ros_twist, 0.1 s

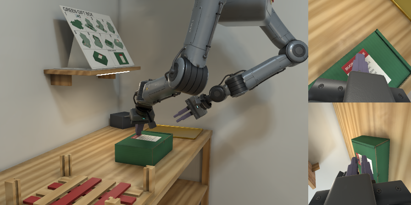R 269 -110 953, 83 6 -56, -56 -1 -83, 12. L 416 -13 897, 38 -43 -82, -75 -66 0, 0. Base. Camera -170 1205 1241, 38 -91 -16, -92 -39 1

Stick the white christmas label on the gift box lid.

right_twist: {linear: {x: -0.004, y: -0.225, z: 0.096}, angular: {x: -0.01, y: 0.35, z: -0.01}}
right_gripper: {position: 0.012}
left_twist: {linear: {x: -0.118, y: -0.009, z: 0.000}, angular: {x: 0.00, y: 0.00, z: 0.00}}
left_gripper: {position: 0.000}
cmd_vel: {linear: {x: 0.000, y: 0.000}, angular: {z: 0.00}}
